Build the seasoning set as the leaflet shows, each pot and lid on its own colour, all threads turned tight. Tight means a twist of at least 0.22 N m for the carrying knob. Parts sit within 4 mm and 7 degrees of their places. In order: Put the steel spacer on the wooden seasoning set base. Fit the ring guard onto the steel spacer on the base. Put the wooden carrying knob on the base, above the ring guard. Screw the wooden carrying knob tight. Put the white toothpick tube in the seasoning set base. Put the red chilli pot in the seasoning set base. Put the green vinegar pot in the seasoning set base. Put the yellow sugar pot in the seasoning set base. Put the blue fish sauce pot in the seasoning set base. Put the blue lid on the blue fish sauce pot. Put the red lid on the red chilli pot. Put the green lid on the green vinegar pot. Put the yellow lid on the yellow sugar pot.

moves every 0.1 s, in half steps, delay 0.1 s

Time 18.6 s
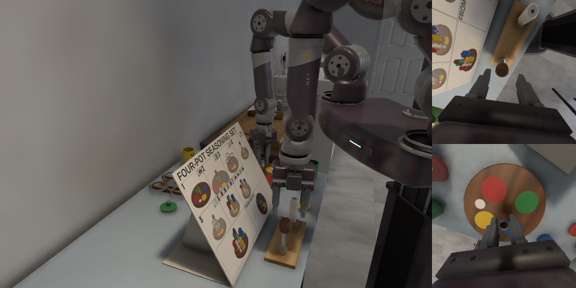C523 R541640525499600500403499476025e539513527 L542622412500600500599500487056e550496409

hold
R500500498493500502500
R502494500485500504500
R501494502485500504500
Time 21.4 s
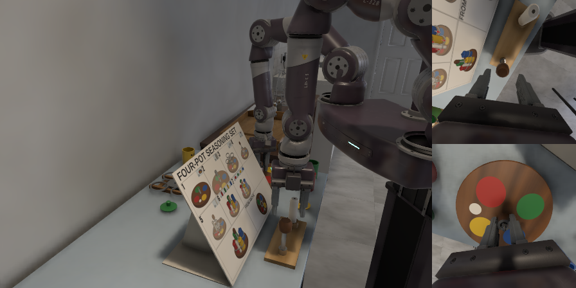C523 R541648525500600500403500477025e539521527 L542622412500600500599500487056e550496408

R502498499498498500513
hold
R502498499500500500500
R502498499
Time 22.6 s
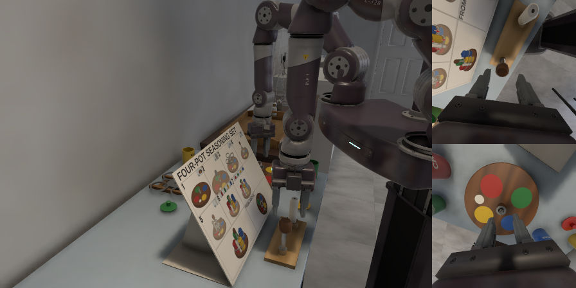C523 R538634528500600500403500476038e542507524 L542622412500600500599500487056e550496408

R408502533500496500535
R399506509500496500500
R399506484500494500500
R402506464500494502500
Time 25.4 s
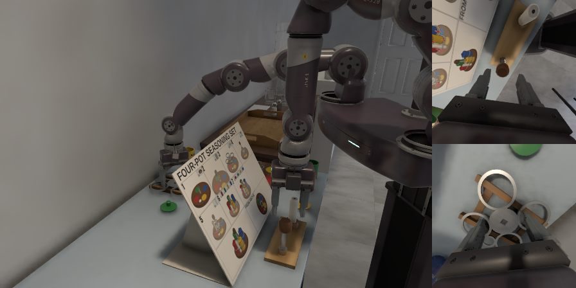C523 R460652503500600500407500464081e513551493 L542622412500600500599500487056e551496409

R502498499
R502498499500500500479
hold
hold
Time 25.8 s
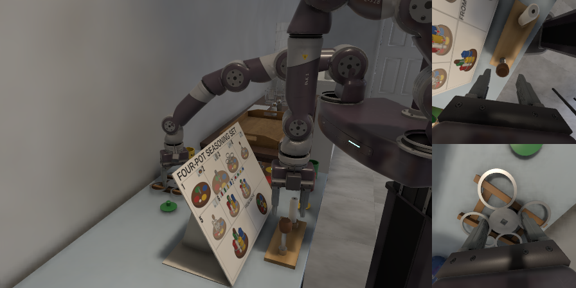C523 R460652503500600500407500464071e513551493 L542622412500600500599500487056e551496409

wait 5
R504498499
hold
hold
R504470501
R509442506500502500500
R519422523501512502500
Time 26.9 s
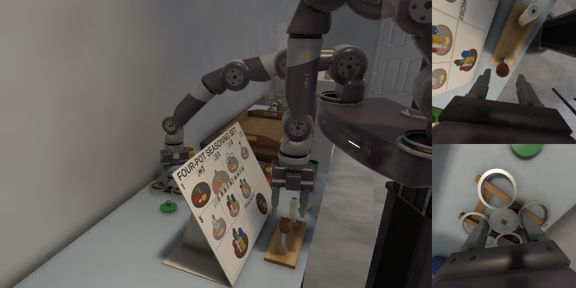C523 R460650503501600500407500464071e513549493 L542622412500600500599500487056e551496409

R537420542500522500500
R554430556500534498500
R569448564500542498500
R581462565500546500500
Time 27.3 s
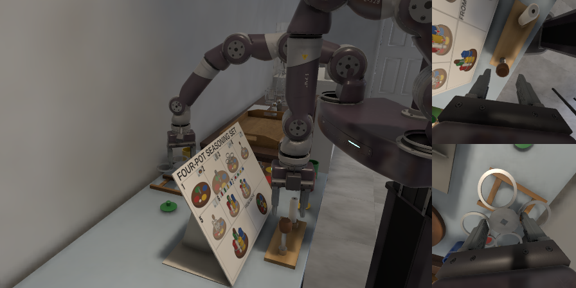C523 R467635511500600500402500479071e515529499 L542622412500600500599500487056e551496409

R590472561500550500500
R596480552500552498500
R602486545500554498500
R605494536502554499500
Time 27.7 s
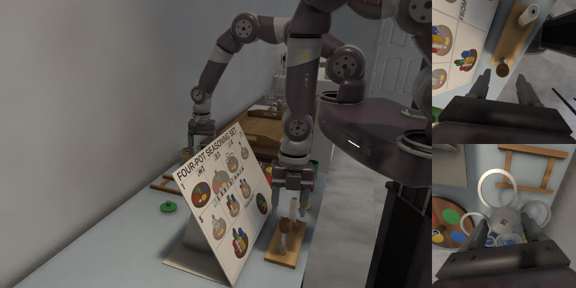C523 R486630524499600499401499515071e523515508 L542622412500600500599500487056e551496409

R609498526502554499500
R609502516500554498500
R611506508500552498500
R610510498500550498500
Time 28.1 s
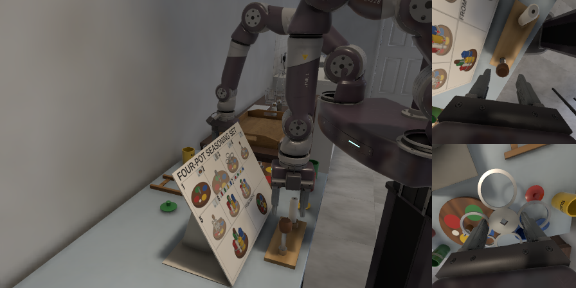C523 R508630530499600500415500553071e531508516 L542622412500600500599500487056e551496408

R608514487500550500500
R602518479500546500500e522506530 Le501500502
R590518477500538498500e518512527
R567518477500528500500
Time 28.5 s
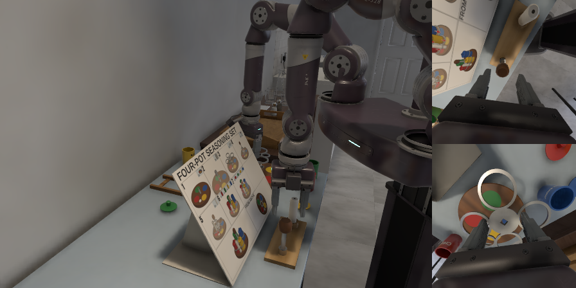C523 R531634528500600500440500580071e538507522 L542622412500600500599500487056e551496408

R544518482500518500500
R521508491
R507500496
hold
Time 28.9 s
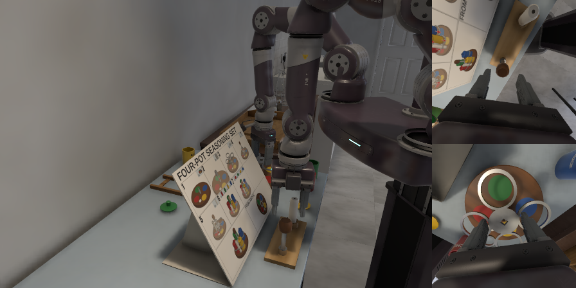C523 R541638525500600500452500588071e540511525 L542622412500600500599500487056e550496408

hold
R500504498492500498500 L500520498
R500512502487500493500 L496542499
R501516504487500493500 L496552499
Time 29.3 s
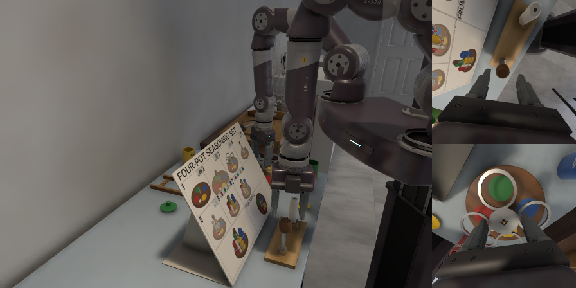C523 R541639525501600496452504587071e540512526 L542625412500600500599500487056e550497409

R502516500491500496500 L500550500
R502512499495500497500 L502536499
R502506499 L503520497502500500468
R505502495 L501508496
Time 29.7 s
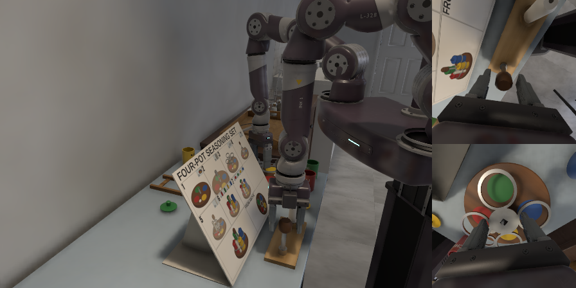C523 R541643526506599490452511587071e536516532 L541635413500600500599500487051e549508409

R506500493 L502502499
R504500493
hold
R502498499505500503500
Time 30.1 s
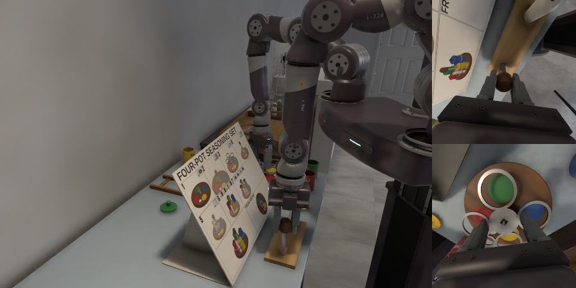C523 R541643525505599491452511587071e536517531 L541635412500600500599500487033e551509408

R505498497511500507500 L502500499500500500500
R503498497513500507500
R502498499511500505500
R504498499507500504500
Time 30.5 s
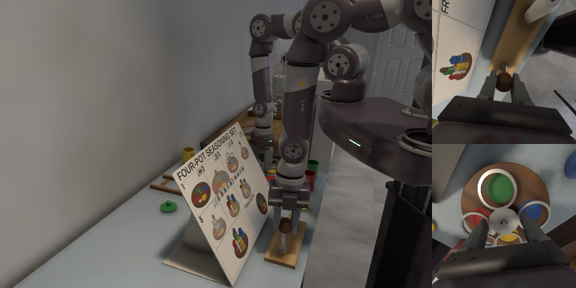C523 R541644525501600498452502588071e538517527 L541635412500600500599500487033e551509408

hold
R502498499
hold
R502498499500500500510
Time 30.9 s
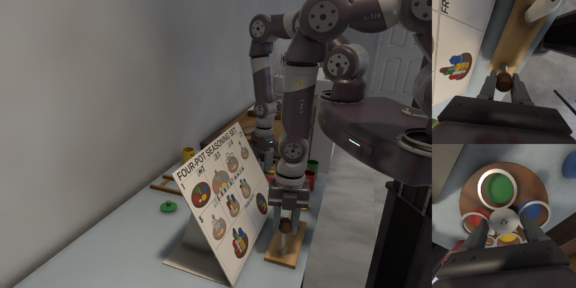C523 R541644525500600500452499588071e538517527 L541635413500600500599500487033e550509408

hold
hold
hold
R502494499 L502498499
R502470499 L502478499
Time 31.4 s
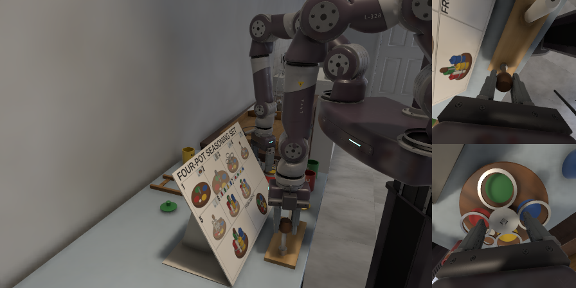C523 R541644525500600500452500588081e538517527 L541635413500600500599500487033e550509408

R501442496500498500500 L500454500500498500500
R502416490500494500500 L490446506500484500500
R504406484500490500495 L485452513500468500500
R502426482500488500500 L484466515500468500500
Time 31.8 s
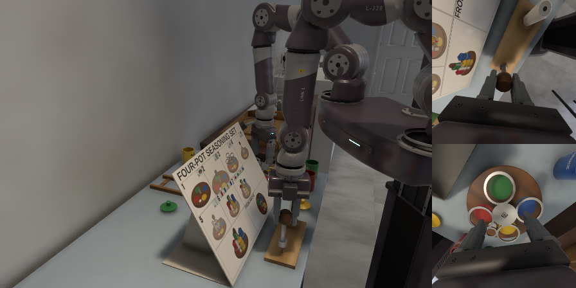C523 R541633524500600500450499587081e541506524 L540628413500600500600500492033e550502408

R502456482498488500500 L487478513500474500500
R504472483498488500500 L485484511500476500500
R504474483500488500500 L485486511500478500500
R504472483500488500500 L487484511500478500500
